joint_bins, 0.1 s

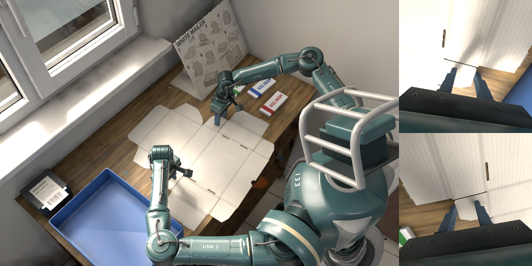R joints 104 27 -121 77 -67 67 -145, 546 -157 15, 0 9 -100, -11 99 9, 41. L joints 82 42 -86 91 87 -85 55, 507 191 15, 2 -8 -100, -12 99 -9, 41. Torso joints 265. Base. Camera 16 599 1185, 38 -45 -81, -76 -65 0

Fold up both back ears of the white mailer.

128 128 128 128 128 128 128 94 128 128 128 128 128 128 128 92 128 128 128 128
